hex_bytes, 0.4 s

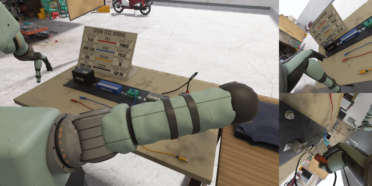R 231 468 656, 6 26 96, -100 0 6, 13, tips 13 27 104, 18 52 106, 3 55 104. L -394 352 638, -1 100 0, -3 0 -100, 81, tips 13 10 103, 18 -89 104, 3 -90 105. Base. Camera 572, 1 57 82, 100 -1 0

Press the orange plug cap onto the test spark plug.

8037FE8067EE785849FFF800800800800800800800800800800800800800800800000800800800800800800800800800800800800
